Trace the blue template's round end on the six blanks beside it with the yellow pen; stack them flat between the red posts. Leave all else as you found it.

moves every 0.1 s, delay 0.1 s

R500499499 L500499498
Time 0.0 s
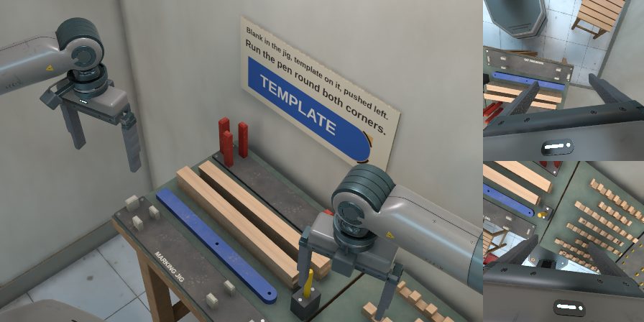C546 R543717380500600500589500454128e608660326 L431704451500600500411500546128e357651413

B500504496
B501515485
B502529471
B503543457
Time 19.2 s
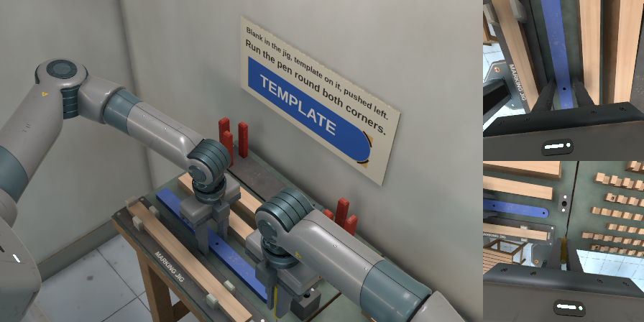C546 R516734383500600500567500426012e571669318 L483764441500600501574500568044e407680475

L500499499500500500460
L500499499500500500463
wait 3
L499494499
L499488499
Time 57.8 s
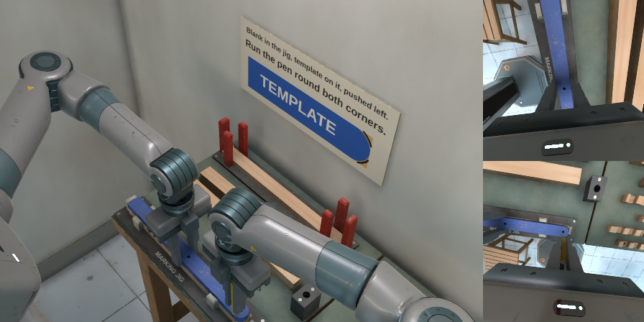C546 R497743390498600499567500425012e562674336 L469757428500600500574500567033e401676476

R514480487e509485481
R528479484
R541482484
R545488485
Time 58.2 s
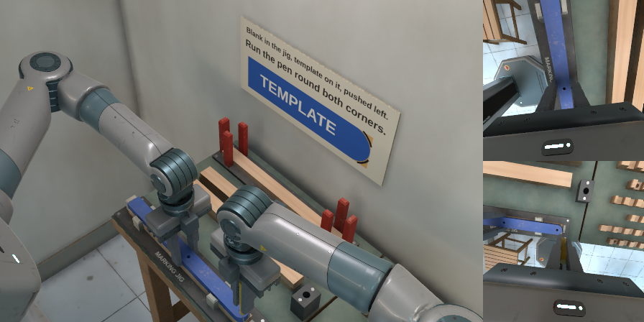C546 R502736386498600499567501425012e565670331 L469757428500600500574500567033e401676476

R539493489
R527496492
R514498496
hold
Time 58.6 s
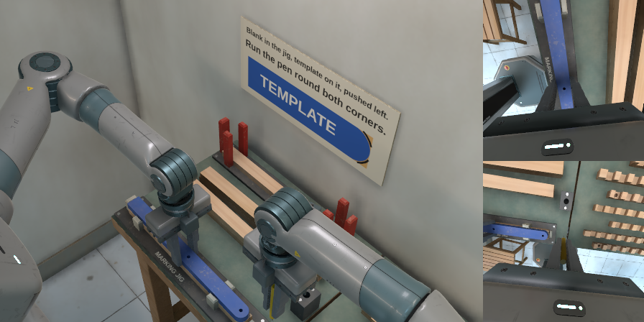C546 R515734383498600499567501425012e571669319 L469757428500600500574499567033e400676476

R501499499
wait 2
L499497500
L500495499
L500491499
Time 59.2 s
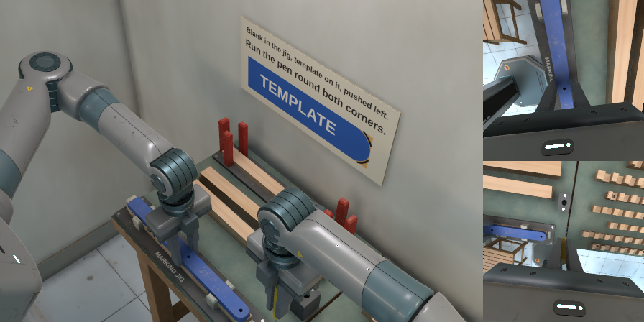C546 R516734383498600499567501425012e571669318 L469757428500600500574500567033e400676476

L500487499
L500481499501500500500
L501476500
L509478507e503486499
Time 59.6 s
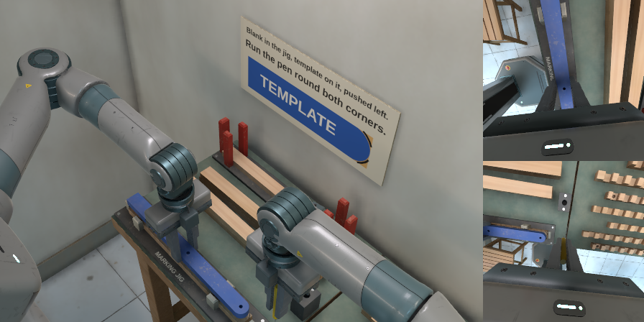C546 R516734383498600499567500425012e571669318 L469753428500600501575499567033e401674476

L519485517e505488499
L530495528
L535505533500499500500
L531518528
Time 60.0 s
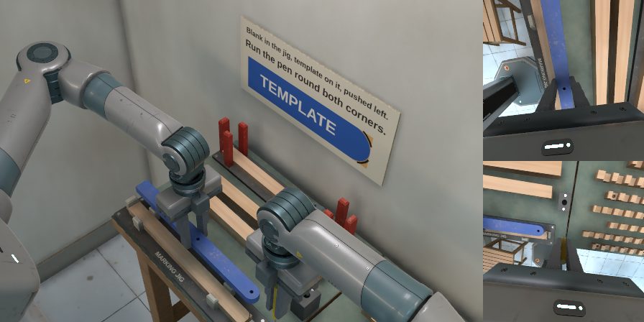C546 R516734383498600499567500425012e571669318 L476749435500600501575500567033e402670476

L521531519
L510536509
L504533504
L501524500
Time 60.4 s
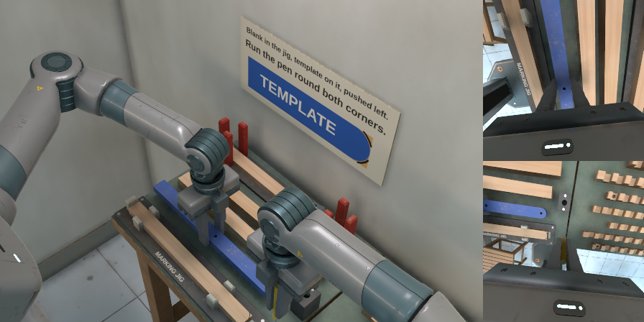C546 R516734383498600499567501425012e571669318 L483759441500600500574500567033e406675475

L500515499
L500507499
hold
hold
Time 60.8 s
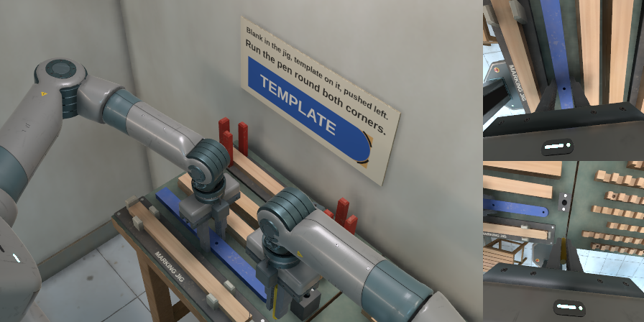C546 R516734383498600499567501425012e571669318 L483764442500600501574500567033e407679475

hold
L500499499500500500511
hold
hold
hold
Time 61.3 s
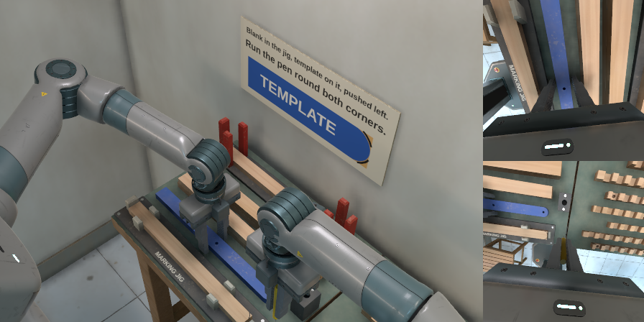C546 R516734383498600499567501425012e571669318 L483764442500600501574500567044e407680475

L499495499
L499488499
L496479495e499486500
L489470489
L478471479
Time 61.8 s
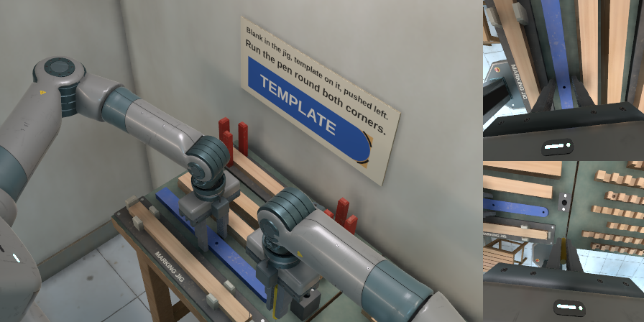C546 R516734383498600499567500425012e571669318 L483761441500600501574500567044e407678475

L467481469
L464497466
L469511472
L479519481
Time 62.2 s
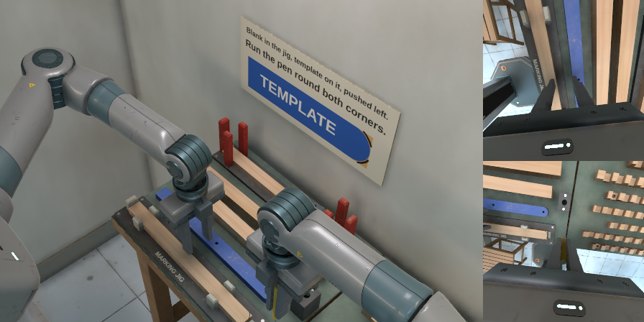C546 R516734383498600499567501425012e571669318 L474754432501600501574499567044e402674476

L489521490
L496516495
hold
hold
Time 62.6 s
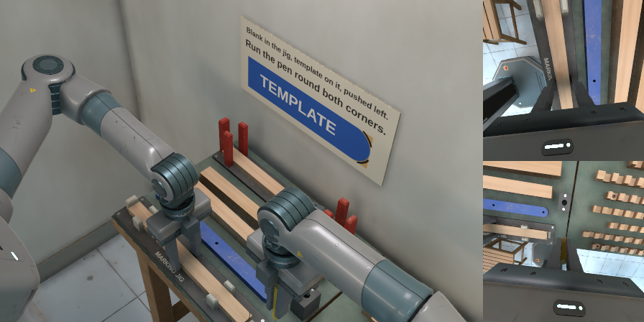C546 R516734383498600499567501425012e571669318 L469761428500600501574499567044e401678476

L499500499
L499499499500500500460
L499499499500500500460
L500499499500500500460
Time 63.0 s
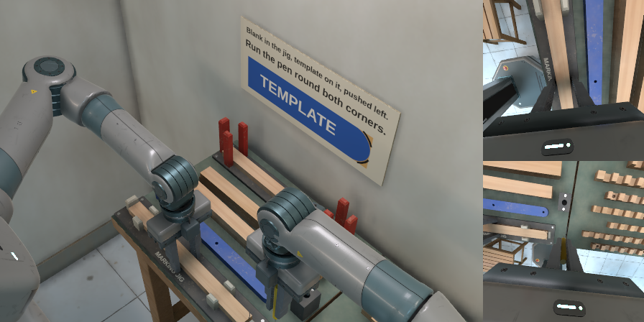C546 R516734383498600499567501425012e571669318 L468762428500600501574500567043e401679476

L499499499500500500490
L499499499500500500490
L499499499500500500490
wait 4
L500497499
L500494498
L500489498
L500484498
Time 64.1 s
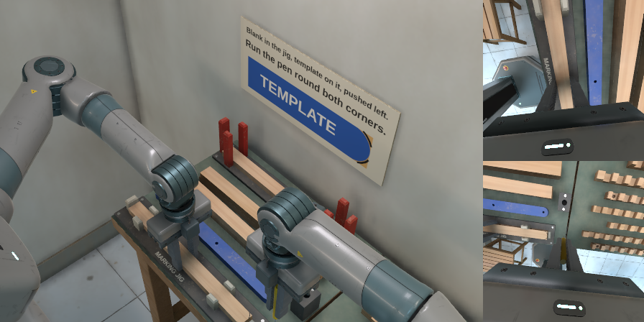C546 R516734383498600499567501425012e571669318 L469761428500600500574500567033e401679476

L500476498e500482500
L500467499e500479499
L503458501e501475498
L508454506e501476498
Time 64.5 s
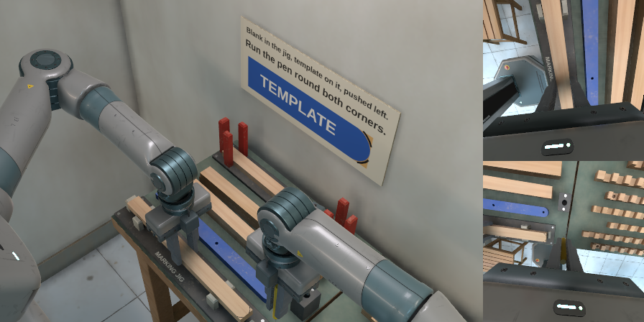C546 R516734383498600499567500425012e571669318 L469755428500600501574500567033e401674476

L521459518e506478497
L534466529e513482496
L544474537
L548478540
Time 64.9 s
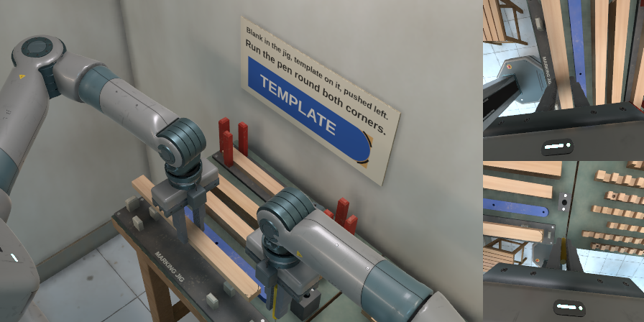C546 R516734383498600499567500425012e571669318 L474741433500600500574500567033e402666475

L549480541
L549481541
L549483542e534494491
L550487542e536497490
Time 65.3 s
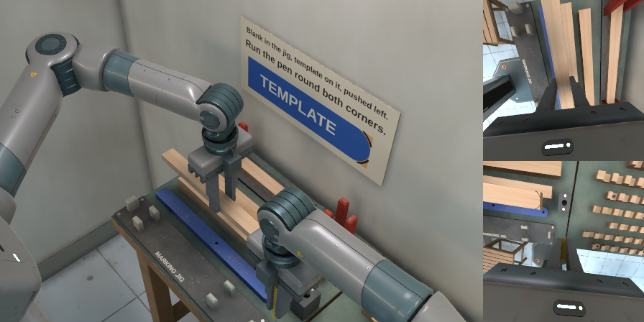C546 R516734383498600499567500425012e571669318 L491734448499600500574501567033e410663474

L551492543e539500488
L550496543e542503486
L548500541e543506484
L543502537e542507483
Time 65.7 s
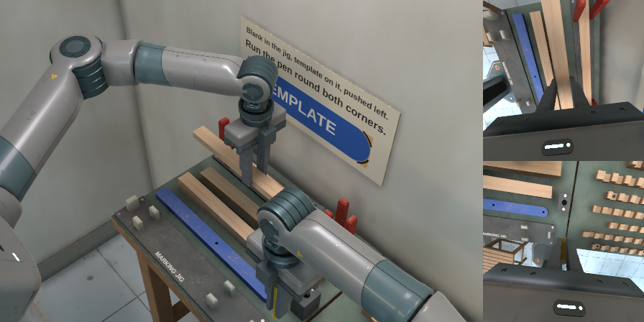C546 R516734383498600499567500425012e571669318 L508730463499600499574501567033e423663470

L534503529e537505484
L523502520e526506488
L512501511e517502492
Le509503496
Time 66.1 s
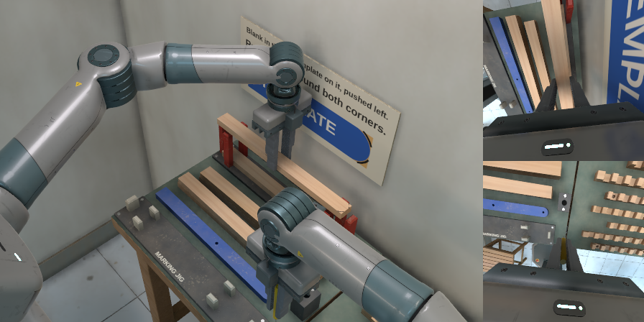C546 R516734383498600499567500425012e571669318 L521731475499600500574501567033e436664466

hold
hold
hold
L499503499
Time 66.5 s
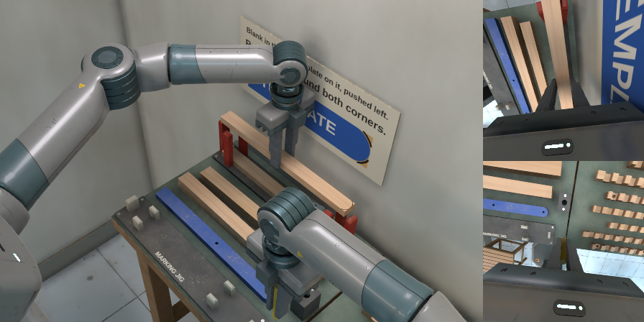C546 R516734383498600499567501425012e571669318 L522732476500600501574500567033e437664465

L499508499
L498514499
L498518500
L498524500
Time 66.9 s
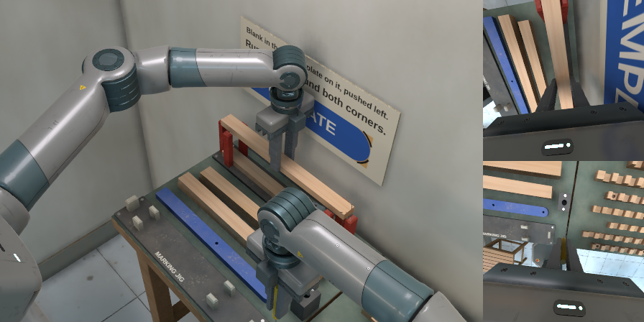C546 R516734383498600499567501425012e571669318 L522735476500600500574500567033e437666465

L499530500
L499536499
L499538499
L499534499e506517498
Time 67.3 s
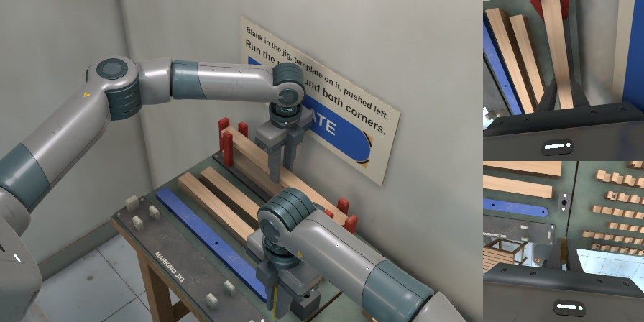C546 R516734383498600499567501425012e571669318 L522746476500600500574500567033e437672466

L499528499
L499520499
L499512499
L499506499
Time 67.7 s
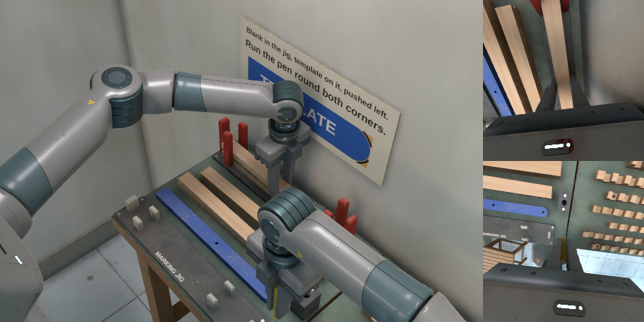C546 R516734383498600499567501425012e571669318 L522756476500600500574500567033e437677466

L499502499501499500500
hold
hold
hold
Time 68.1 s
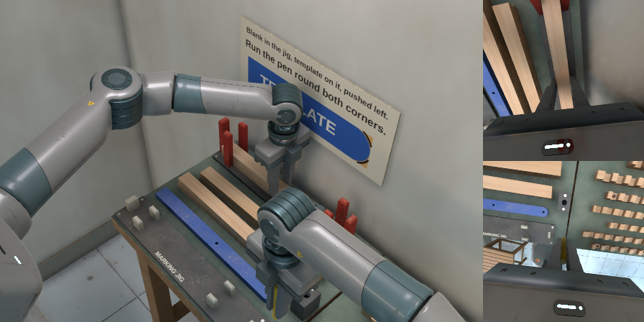C546 R516734383498600499567501425012e571669318 L522757476500600501574499567033e437678466

L499500499500500500511
L499498499
L499492499
L499482499
L495470496
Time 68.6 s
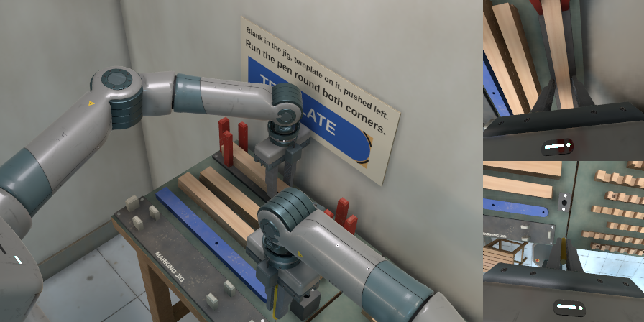C546 R516734383498600499567501425012e571669318 L522757476500600500574499567044e437678466

L490462491
L477470479
L465483468e469487513
L455496460e465491514
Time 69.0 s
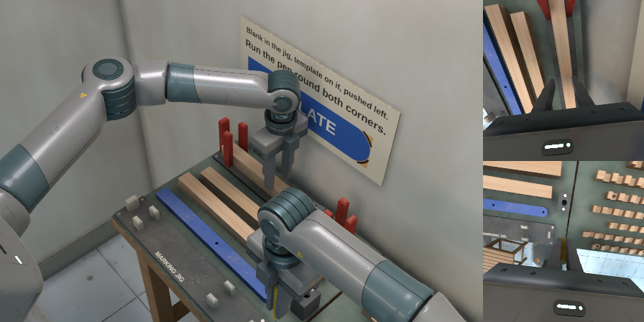C546 R516734383498600499567501425012e571669318 L519746473501600501574499567044e433672468

L452500458
L454503459
L459503463
L469502471
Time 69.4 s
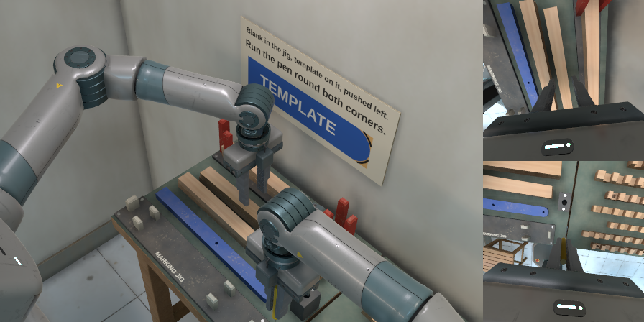C546 R516734383498600499567501425012e571669318 L504746459501600502574498567044e419669472

L478501479
L488500488
hold
hold
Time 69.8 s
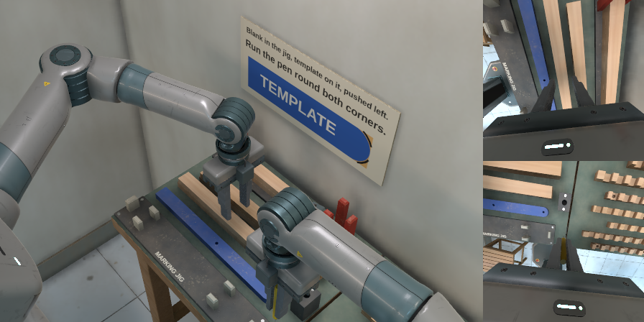C546 R516734383498600499567501425012e571669318 L495746451501600501574499567044e413670474

hold
L500506498
L501514498
L501525497
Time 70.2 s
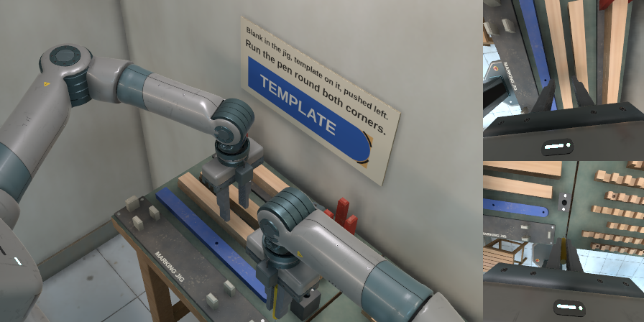C546 R516734383498600499567501425012e571669318 L495748451500600501574499567044e413670474

L502531497e507514499
L501529497e507515499
L501522498500500500500e506511499
L500512498
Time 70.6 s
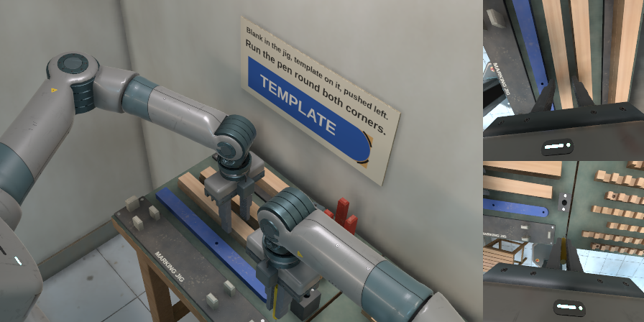C546 R516734383498600499567501425012e571669318 L496758450500600501574500567044e415675474

hold
hold
L500499499500500500460
L500499499500500500460
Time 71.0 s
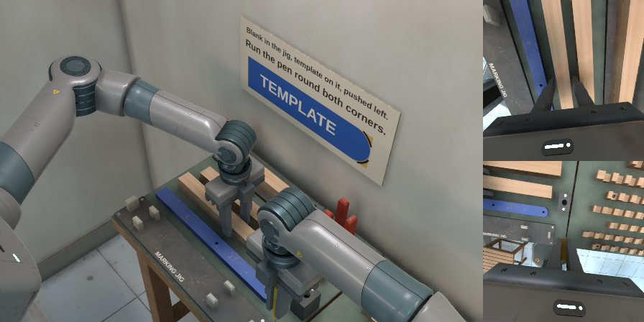C546 R516734383498600499567501425012e571669318 L496760450500600500574500567043e416676474

L500499499500500500468
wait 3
L500494499
L499488499
L498479498
L494473495
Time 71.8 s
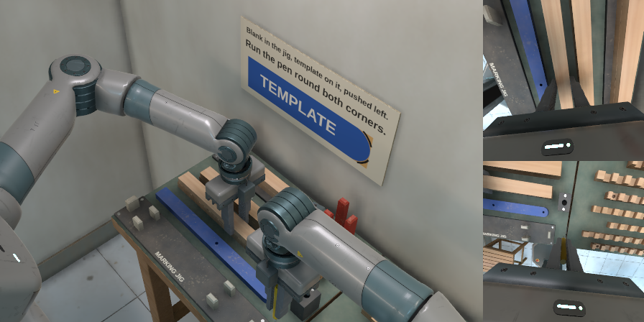C546 R516734383498600499567501425012e571669318 L496759450500600500574500567033e416676474

L482475485
L468482475
L456491466e475493505
L450496462
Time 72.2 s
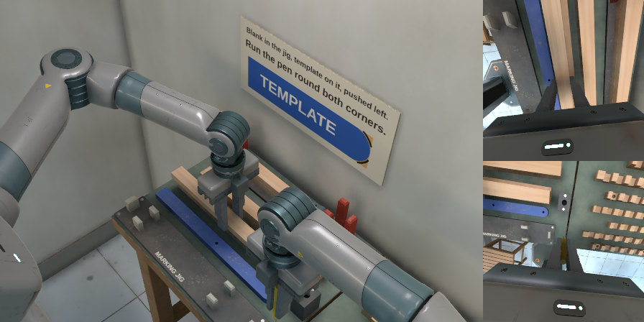C546 R516734383498600499567501425012e571669318 L491751446500600501574499567033e412672474

L450499461
L453500463
L464501471
L475502479
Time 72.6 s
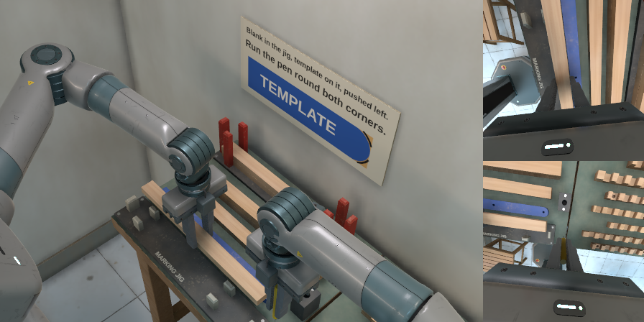C546 R516734383498600499567501425012e571669318 L475750433501600501574499568033e403671476

L487502489
hold
hold
L499499498
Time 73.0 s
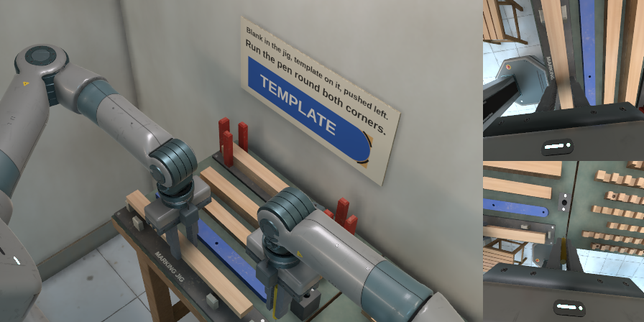C546 R516734383498600499567501425012e571669318 L469751428500600500574500567033e400672476

hold
hold
L500505499
L500511499
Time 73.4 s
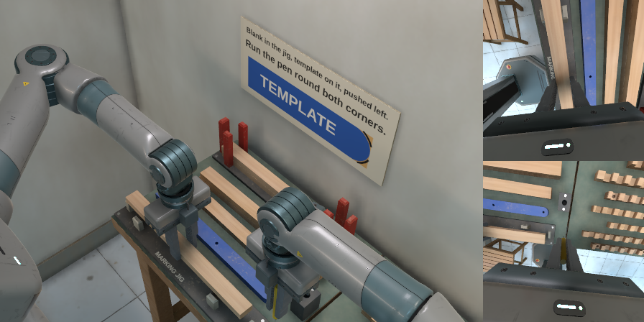C546 R516734383498600499567501425012e571669318 L469752428500600500574500567033e400672476

L499518499
L499521499
L500520499
L499517499e504508499
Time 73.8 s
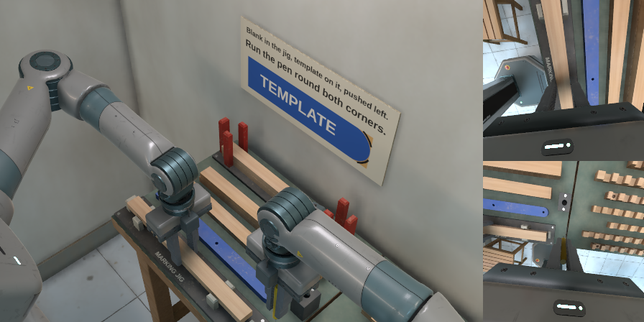C546 R516734383498600499567501425012e571669318 L469758428500600500574500567033e401675476

L499511499
L498505500
hold
hold
